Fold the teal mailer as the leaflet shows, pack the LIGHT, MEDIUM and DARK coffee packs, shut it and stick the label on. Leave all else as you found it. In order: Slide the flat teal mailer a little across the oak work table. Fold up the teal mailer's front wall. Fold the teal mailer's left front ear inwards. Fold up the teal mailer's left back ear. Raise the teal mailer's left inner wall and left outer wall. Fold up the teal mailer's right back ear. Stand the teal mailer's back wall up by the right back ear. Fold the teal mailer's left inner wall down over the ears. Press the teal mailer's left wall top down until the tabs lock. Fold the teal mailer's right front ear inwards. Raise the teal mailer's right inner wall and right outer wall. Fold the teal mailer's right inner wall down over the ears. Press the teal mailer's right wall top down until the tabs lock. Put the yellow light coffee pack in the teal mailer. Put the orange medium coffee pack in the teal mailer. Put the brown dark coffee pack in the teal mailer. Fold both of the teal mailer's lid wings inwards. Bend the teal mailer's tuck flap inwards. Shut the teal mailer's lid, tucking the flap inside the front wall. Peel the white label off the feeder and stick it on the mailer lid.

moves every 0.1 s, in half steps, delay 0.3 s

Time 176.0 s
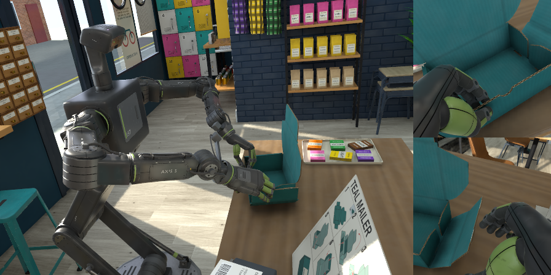C524 R517642464511584553599495488073t515503624i521591626m504590625r487591622l473590609e418586415 L516662532494592462402502519000t518455622i522443625m504445623r488447621l473446609e484605630

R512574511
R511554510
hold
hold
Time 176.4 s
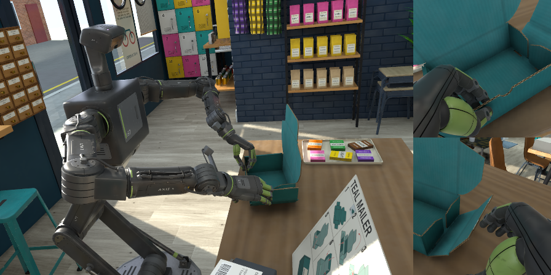C524 R515649463510585551599485505076t515502624i521592626m504593625r487593622l472594607e417594414 L516662532494592462402502519000t518455622i522443625m504445623r488447621l473446609e484605630

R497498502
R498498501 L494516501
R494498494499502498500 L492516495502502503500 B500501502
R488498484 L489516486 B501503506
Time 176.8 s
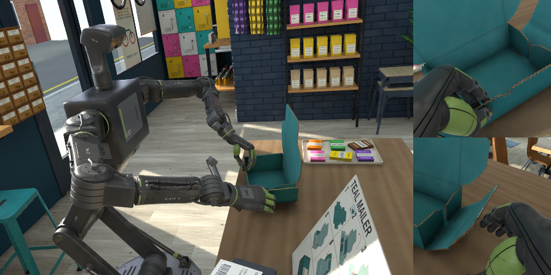C524 R517656464510585551599485505076t515502624i521592626m504593625r487593622l472594607e420597415 L516662532494592462402502519000t518455622i522443625m504445623r488447621l473446609e484605630

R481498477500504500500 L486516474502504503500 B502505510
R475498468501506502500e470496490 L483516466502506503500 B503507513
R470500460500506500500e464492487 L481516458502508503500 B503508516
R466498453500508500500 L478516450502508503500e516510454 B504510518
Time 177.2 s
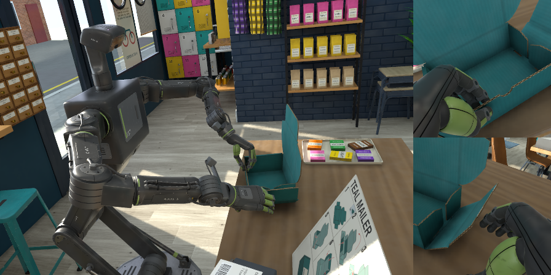C524 R517656464511585551599485505076t515502624i521592626m504593625r487593622l472594607e419597415 L516662532494592462402502519000t518455622i522443625m504445623r488447621l473446609e484605630

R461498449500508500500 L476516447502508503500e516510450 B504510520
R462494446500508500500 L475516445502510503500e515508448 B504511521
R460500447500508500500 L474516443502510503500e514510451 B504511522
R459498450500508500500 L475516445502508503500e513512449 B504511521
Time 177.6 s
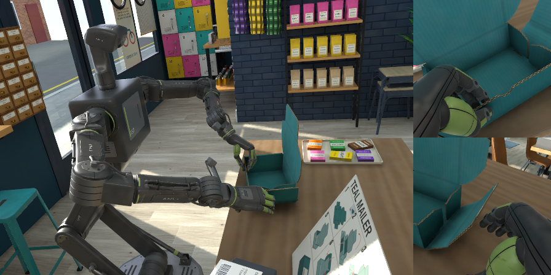C524 R516657464510585551599485505076t515502624i521592626m504593625r487593622l472594607e419596417 L516662532494593463402502519000t518455622i522443625m504445623r488447621l473446609e485606630

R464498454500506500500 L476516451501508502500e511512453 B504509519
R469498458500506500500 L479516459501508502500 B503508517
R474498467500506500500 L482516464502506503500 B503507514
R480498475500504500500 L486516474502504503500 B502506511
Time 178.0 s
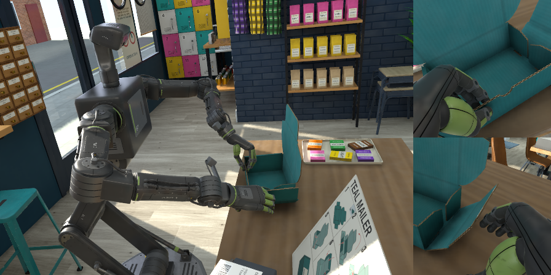C524 R517656464511585551599485505076t515502624i521592626m504593625r487593622l472594607e419595420 L516662532494593463402501519000t518455622i522443625m504445623r488447621l473446609e486607630

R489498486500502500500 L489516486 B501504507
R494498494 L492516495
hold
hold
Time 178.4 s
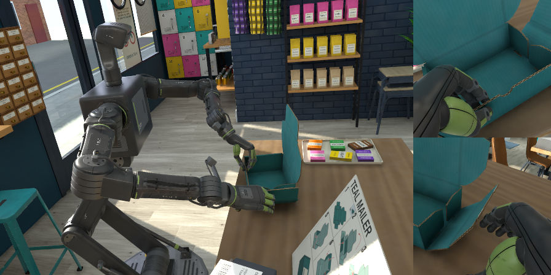C524 R517656464511585551599484505076t515502624i521592626m504593625r487593622l472594607e419595422 L516662532494592462402502519000t518455622i522443625m504445623r488447621l473446609e486608631

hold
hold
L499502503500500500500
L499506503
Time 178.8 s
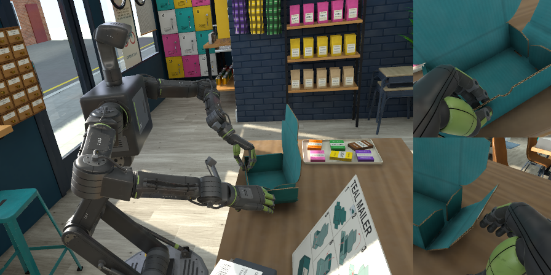C524 R517656464511585552599485505076t515502624i521592626m504593625r487593622l472594607e418595422 L516662532494592462402502519000t518455622i522443625m504445623r488447621l473446609e486608631

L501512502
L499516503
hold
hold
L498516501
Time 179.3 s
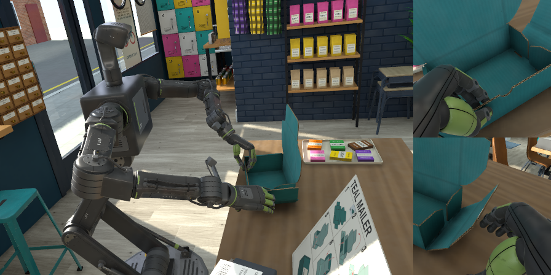C524 R517656465510585551599485505076t515502624i521592626m504593625r487593622l472594607e419595422 L517662532495592461402503519000t518456622i522443625m504445623r488447621l473446609e485608631

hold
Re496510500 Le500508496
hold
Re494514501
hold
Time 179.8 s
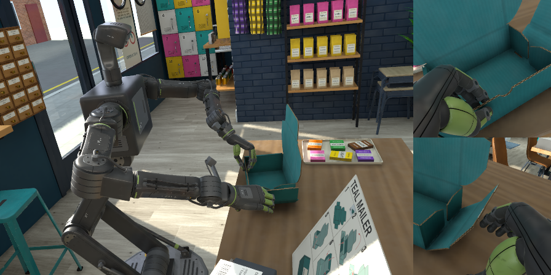C524 R517656465511585551599485505076t515502624i521592626m504593625r487593622l472594607e419595422 L517662532495592461402503519000t518455622i522443625m504445623r488447621l473446609e485609631

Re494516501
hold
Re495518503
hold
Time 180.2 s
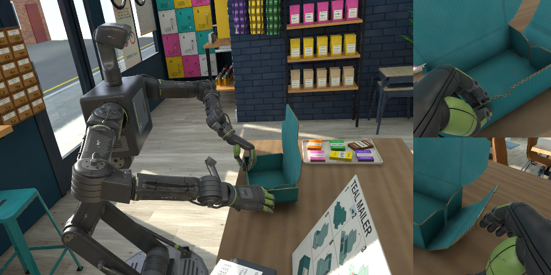C524 R516656465510585551599485505076t515502624i521592626m504593625r487593622l472594607e418598422 L517662532495592461402503519000t518455622i522443625m504445623r488447621l473446609e485609631

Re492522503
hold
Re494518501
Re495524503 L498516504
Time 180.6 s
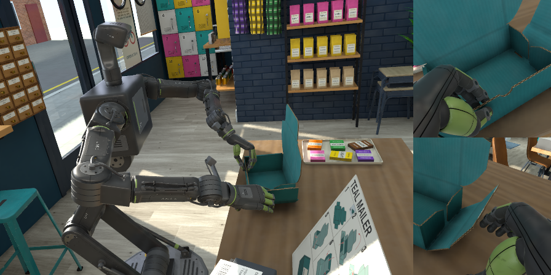C524 R516656464510585551599485505076t515502624i521592626m504593625r487593622l472594607e417600423 L517662532495592461402503519000t518456622i522443625m504445623r488447621l473446609e485609631

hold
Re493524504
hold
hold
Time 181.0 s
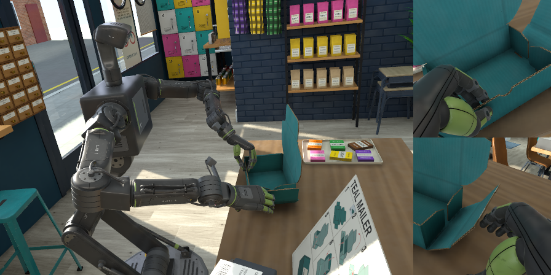C524 R517656464510585551599485505076t515502624i521592626m504593625r487593622l472594607e415605423 L517662531495592461402503519000t519455622i522443625m504445623r488447621l473446609e485609631

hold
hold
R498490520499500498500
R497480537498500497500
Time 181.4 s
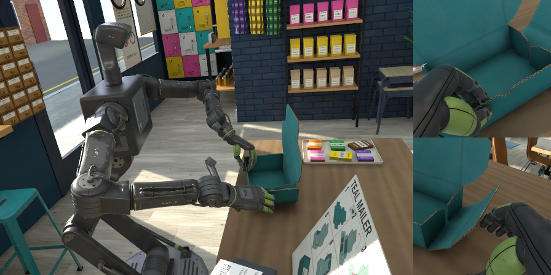C524 R517656464511585551599485505076t515502624i521592626m504593625r487593622l472594607e415608424 L517662531495592461402503519000t519455622i522443625m504445623r488447621l473446609e485609631

R497476552496502493500
R499476559494502490500m500499500
R502478560492498486500
R503480554493494485500t500501500r500499500l500498501
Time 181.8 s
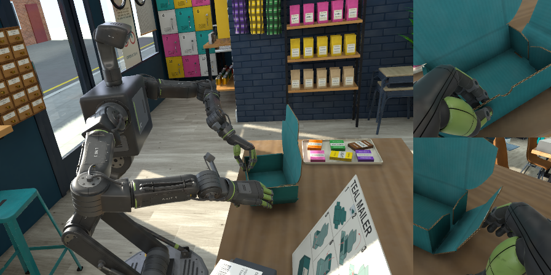C524 R516654469512585550598483505076t515502624i521592626m504593625r487593622l472594607e415607423 L517662531495592461402503519000t519455622i522443625m504445623r488447621l473446609e485609631

R506488543497484483500t501506500i500498500m500499500
R510496531499474479500r500497500l500497501
R511502526498470478500t500506500i500497500m500498500
R511502526498470478500t500505500i500497500m500497500r500497500l500498501
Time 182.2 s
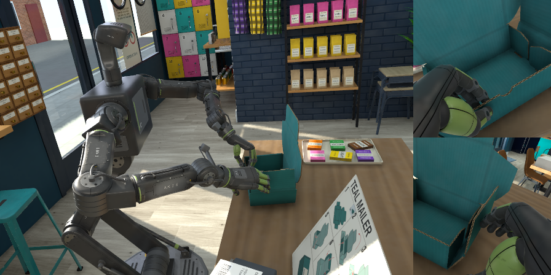C524 R517650482520586547595472511074t515503624i521592626m504592625r487592622l472593608e416609424 L517662531495592461402503519000t519455622i522443625m504445623r488447621l473446609e485609631

R511502526498468478500t500505500i500497500m500496500e516556521
R511504526498468478500t500498500i501500500m500500501r500498500
R511508526498470478500i501499500m500499500
R513510525495470477500m500499500
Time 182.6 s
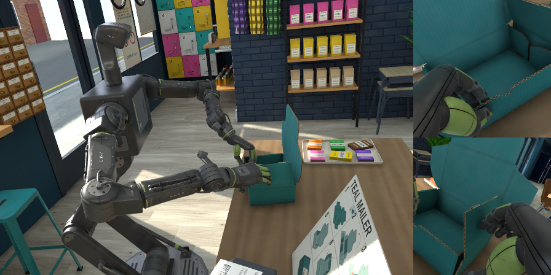C524 R520650487523583551585457532064t515510624i521588625m504589625r487589622l472591609e419617427 L517662531495592461402503519000t519455622i522443625m504445623r488447621l473446609e485609631

R515514524495470477500
R516516521495472477500t500501500m500500501r500498500l500498500
R514516519492474479500t500506500i500498500m500499500
R511514517488478484500t500504500i500497500m500495500r500496500l500496500
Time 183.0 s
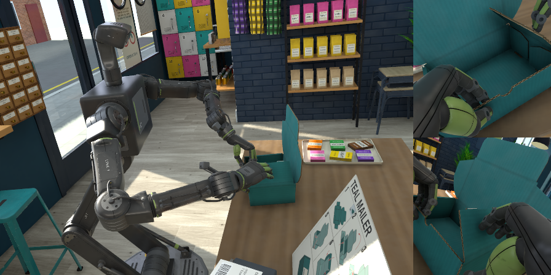C524 R522652491524581554570447548065t515507624i521586625m504588625r487588622l472590609e423627432 L517662531495592461402503519000t519455622i522443625m504445623r488447621l473446609e485609631

R507514515484484493500t500504500m500498499
R505512511480488498500t500504500i500497500m500498500r500495500l500495500
R505510508477490500500t500505500i500497500m500499500r500495500l500495500
R505510508476492503500t500505500i500496500r500495500
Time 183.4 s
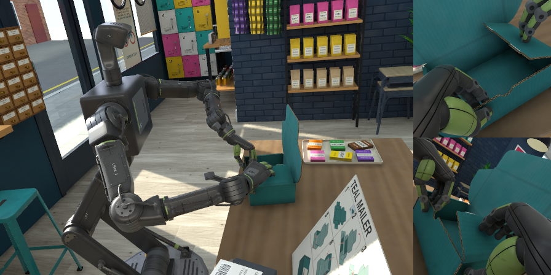C524 R525655495526581553552442562059t515511624i521584625m504585625r487585622l472586609e429635438 L517662531495592461402503519000t519455622i522443625m504445623r488447621l473446609e485609631

R511512507476500503500t501505500i500496500m500498500l500497500
R515514505478508502500t501505500i500497500m500498500r500497500l500498500
R511510503487508501500t501505500i500497500m500497500l500498500
Rt500505500r500497500l500498500
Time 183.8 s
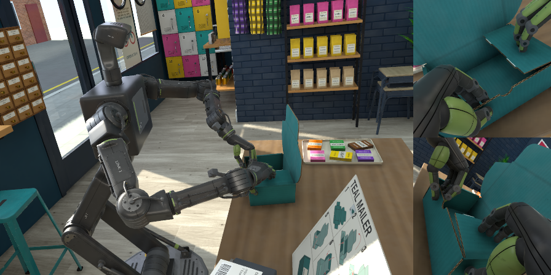C524 R526658496522589541548454574055t515513624i521581625m504584625r487579622l472581609e434632439 L517662531495592461402503519000t519455622i522443625m504445623r488447621l473446609e485609631

Rr500499500
Rm500498500
R501502502498500501500t501506499i500499500
R508504502493490504500
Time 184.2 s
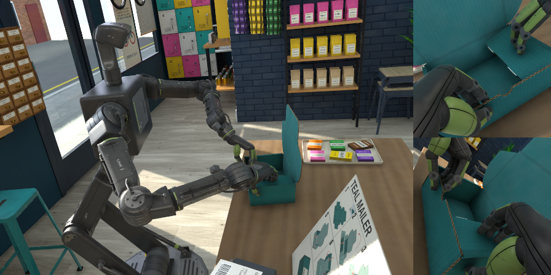C524 R528659495523592533551460576051t515514624i521578625m504582625r488579622l472579609e436630439 L517662531495592461402503519000t519455622i522443625m504445623r488447621l473446609e485609631

R516506499490478506500
R519508500486474508500
R520508502485474510500
R517512501482476509500
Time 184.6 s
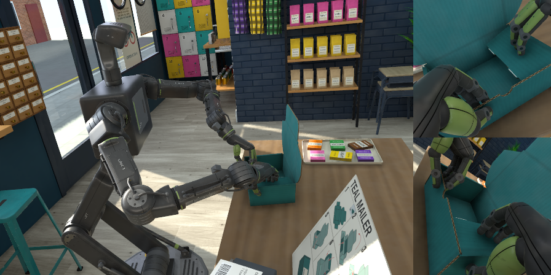C524 R529660495520593531548464580047t515517624i521577625m504581625r488579621l472578609e438630439 L517662531496592461402503519000t519455622i522443625m504445623r488447621l473446609e485609631

R517518501480480510500r500499500
R517524501478484509500
R516526499475486509500t500504500i500496500m500496500r500499500l500496500
R515524498475488509500r500499500
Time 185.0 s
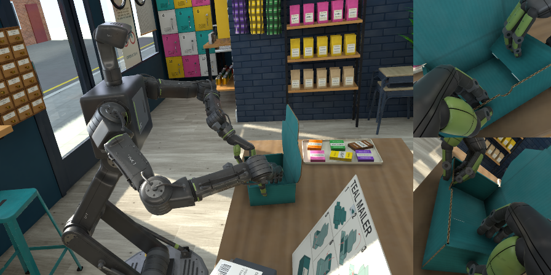C524 R533662495509597522533476591044t516520624i521577625m504581625r488579621l472578609e449628446 L517662531495592461402503519000t519455622i522443625m504445623r488447621l473446609e485609631

R517522497479488508500t500504500m500496500
R519518493484486505500t500503500i500496500m500496500l500499500
R518514491489486502500t500503500
R510506494500492500500t500503500i500496500m500496500
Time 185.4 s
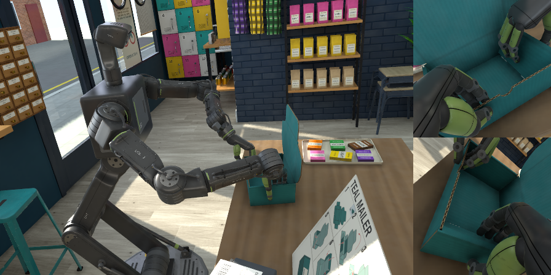C524 R536667494502600506524494597038t516523624i521574625m504578625r488579621l472575609e459625452 L517662531495592461402503519000t519455622i522443625m504445623r488447621l473446609e485609631

R502498496509498499500t500504500i500495499m500496500r500499500
R500496496512502500500t500505499i500495499m500496500l500499500
R500494496511502498500t500506499i500494499m500495499
R498494497511500498500t500506499i500493499m500495499r500499500
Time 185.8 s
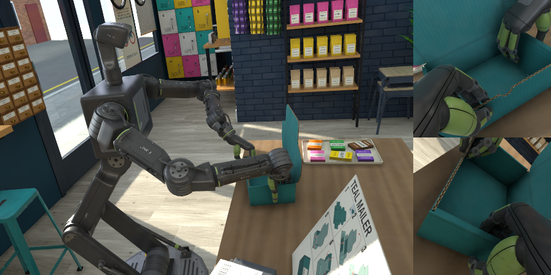C524 R539670493500600502517498599032t516526624i521572626m504575625r488579621l472575609e465622458 L517662531495592461402503519000t519455622i522443625m504445623r488447621l473446609e485609631

R498494497512500500500t500506499i500493499m500495499l500499500
R500494496512502500500t500506499i499492499m500494499r500499500
R501492497513502499500t500507498i499491498m500494499r500498500
R500490496516500499500t501509498i499491498m500493499l500499500
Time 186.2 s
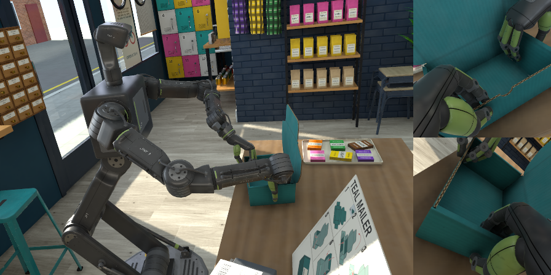C524 R539669493500599510517490598025t516532623i521570625m504573625r488578621l473574609e464623458 L517662531495592461402503519000t519455622i522443625m504445623r488447621l473446609e485609631

R500488496518500498500t501510497i500490498
R501488497520502497500t501512496m500493498r500498500
R501488497518502498500t501513495i500489497m500492497
R500492500502500499500t501515495i499489497r500498500
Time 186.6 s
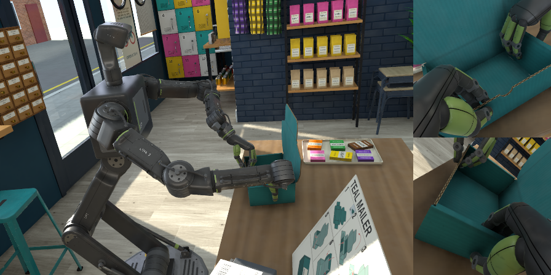C524 R539669492500598521517480596021t516533623i521568625m504571626r488576621l473573609e464624458 L517662531495592461402503519000t519455622i522443625m504445623r488447621l473446609e485609631

R502496503484500501500i499488497r500497500
R500498504477502500500t502517494l500498500e501486487
R500498504477502500500t502518493i500487496m500492497r500497500 Lt500477488r500502499
R499498503486500500500t502520493i500487496m500491498r500497500
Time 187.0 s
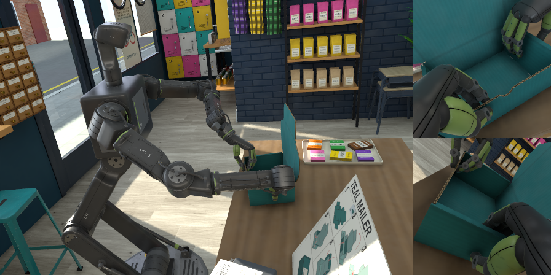C524 R539668492501597525516475595020t516534623i521567625m504570626r488574621l473574609e464625459 L517662531495592461402503520000t519455622i522443625m504445623r488447621l473446609e485609631

hold
Rt502522491i499486496r500497499l500499500
Rt502524490m500492497
hold
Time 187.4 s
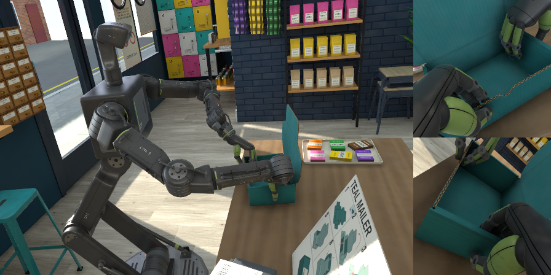C524 R539669493500599513516487598019t516533623i521566625m504569625r488571622l473572609e464623457 L517662531495592461402503519000t519455622i523443625m504445623r488447621l473446609e485609631

R499496498504502500500t503526489i499485495m500491497l500499500
R499494498512502500500
R501492497514502500500t503528488i499483495m500490497l500498500
R501490497515502498500t503529487m500489497
R501488497515502498500
R501488497516502499500
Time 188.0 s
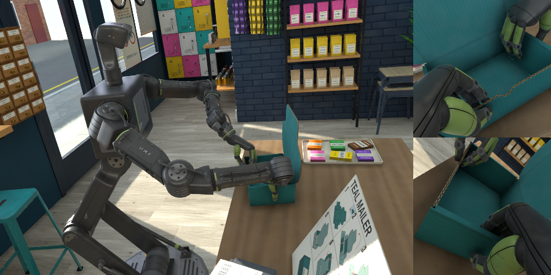C524 R539669492500599517517483597019t516534623i521566625m504569625r488571621l473571609e464623457 L517662531495592461402503519000t519455622i522443625m504445623r488447621l473446609e485609631

R500488500516500499500t504528487i500482494m501489496r500497500
R500488500514500500500
Lt499476487
hold
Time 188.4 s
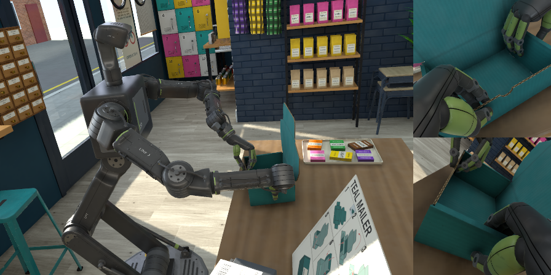C524 R539668492501596527517473595015t515535623i521563625m504566626r488570621l473572609e464624458 L517662531495592461402503520000t519456622i522443625m504445623r488447621l473446609e485609631

R499494503493502500500t504529487i498486495m500492497r500497500l498497500
R499498506487502501500
R499502506482502502500
R499504506480500503500
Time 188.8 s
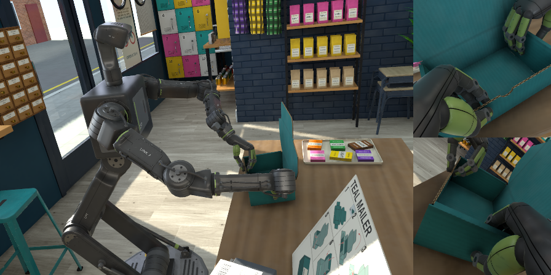C524 R539667492501594533516467593013t515535623i522561625m505564625r488569621l474572609e465624459 L516662531495592461402503520000t518456622i522444625m504445623r488447620l473446609e485609631

R497506507479500501500t505529486r500497499l500496500
R497506507481500500500
R496504505488500500500
hold
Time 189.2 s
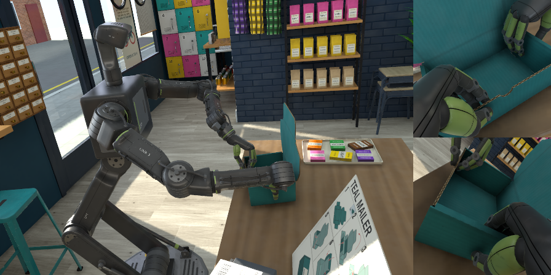C524 R539668492501598521517479596012t515536623i520562625m504565625r488568622l472570609e464624458 L517662531495592461402503519000t518456622i522443625m504445623r488447620l473446609e485609631

R497502502498502501500
hold
hold
R498498501507500500500
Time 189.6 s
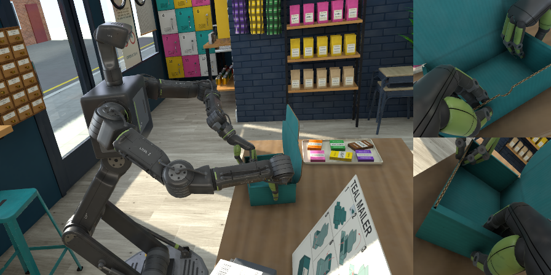C524 R539669492501599513517487598012t515536623i520561625m504564625r488567621l472568609e464623457 L517662531495592461402503519000t519455622i522443625m504445623r488447620l473446609e485609631

R497496499514500500500
R497494499518500498500
R499494498518500498500
R499492498519502500500
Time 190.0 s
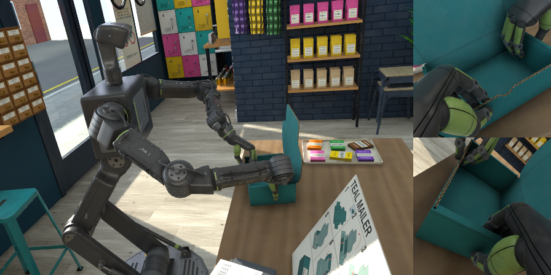C524 R539669492501599516517484597012t515536623i520561625m504564625r488567621l472568609e464624458 L517662531495592461402503519000t519455622i522443625m504445623r488447620l473446609e485609631

R499492498519502500500
R500490500519500500500
R500488500519502500500
R499488498521502499500
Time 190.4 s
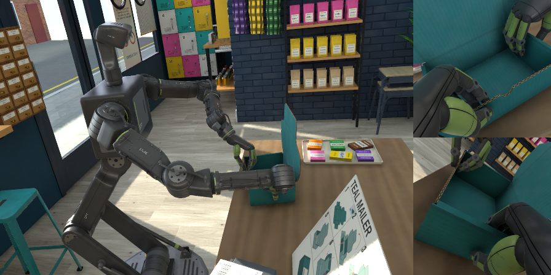C524 R539668492501596528517473595010t515537623i520560625m504563625r488567621l473569609e464624458 L517662531495592461402503519000t518456622i522443625m504445623r488447620l473446609e485609631

R501488497521504499500i500489496m500496498r500499500l498496500
R502490499514504500500t505529486i500490496r500498500
Rm500497499r500498500l497496500
R502494503496506500500r500497500l497495500
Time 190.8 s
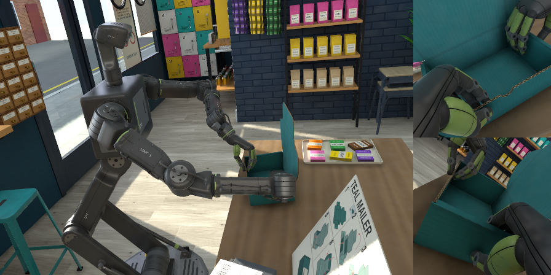C524 R539667491501591541515459590010t515535623i520559625m504562625r488566621l474572609e466625461 L517662531495592461402503519000t518456622i522443625m504445623r488447621l473446609e485609631

R503496505487506501500
R501498506482506502500t505530485
R500500507480504503500r500496499l498496500
R498502508479502501500l498496500
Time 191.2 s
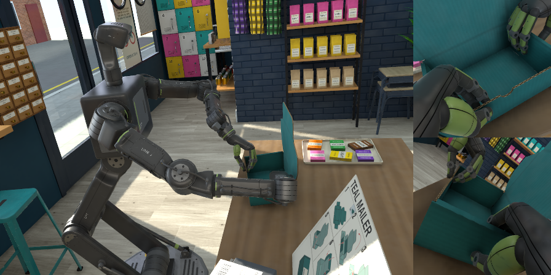C524 R539667492501591541515460590010t515535623i521559625m504562625r488565621l473572609e466625461 L517662531495592461402503519000t518456622i522443625m504445623r488447621l473446609e485609631

R498504508478502502500t506531485i500488496m500494498l499496500
R498506508478502502500e500490493
R498506508478502502500l501497500
R497504507485500502500l501497500
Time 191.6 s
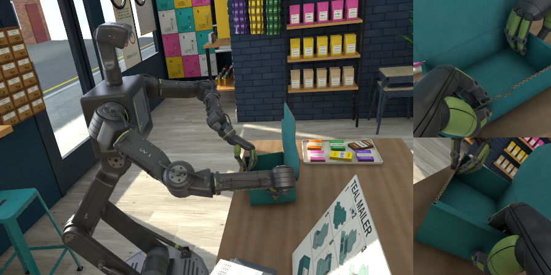C524 R539668492501596526516474595010t515536623i521559624m504562625r488564621l471568609e464624458 L517662531496592461402503519000t518456622i522443625m504445623r488447621l473446609e485609631

R496502505494500501500
Rt505532484m500495499
hold
hold
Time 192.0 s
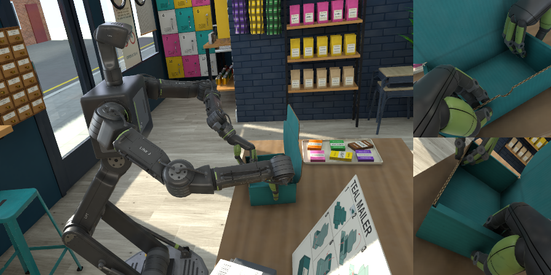C524 R540668492501599513517487598009t516536623i521558624m504561624r488564621l472566609e464623457 L517662531496592461402503519000t518456622i522443625m504445623r488447621l473446609e485609631

R499506506491502501500 L493510504
R500508507484504501500 L493504504t499482491i498513495m500505498r500501500
R500506504487504501500 Lt500494497i499504498m500502499
Rr500497499l501497499 Lt500501500i500499500m500499500r500499500l500499500
L498504504t500502500i500499500m500499500r500499500l500498500
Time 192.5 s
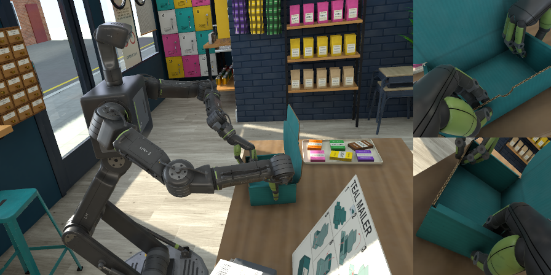C524 R540669492501599511517489598009t515536623i522558624m504561625r488564621l472565609e464622457 L517662531495592461402503519000t518456622i522443625m504445623r488447621l473446609e485609631

Lt500501500
R498506501i499490497l501499500 Lt500502500i500498500m500498500r500497500l500497500
Lt500503500l500497500
Lm500498499
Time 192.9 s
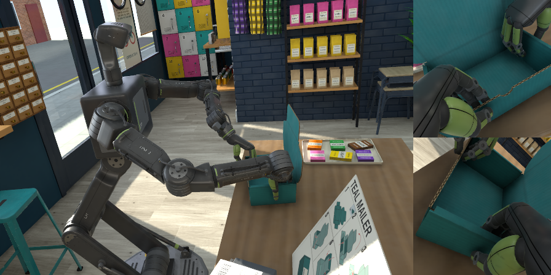C524 R540669492501600506518494598009t516536623i522558624m504561625r488563621l472565609e465622457 L517662532495592462402502519000t518457622i522441625m504443624r488445621l473445609e485609631

L498498501t499506501i500496500m500495500r500494500l500493500
Lt498508502i500496500m500495501r500494500l499492500
Lt498508502i499496499m500495501r500494500
Lt498506501m500499501
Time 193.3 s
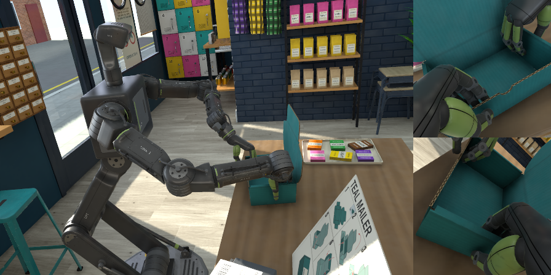C524 R540669492501600506518494598009t516536623i522558625m504561625r487564621l472565609e465622457 L517663532494592462402502519005t518460622i522438625m504441624r488442621l473441609e485609631

Lt498506501i499497500m500497501r500496500l500496500
Lt499505501i499498501
L498492501t499507501i500497501m500495501r500495500l500495500
L499470491
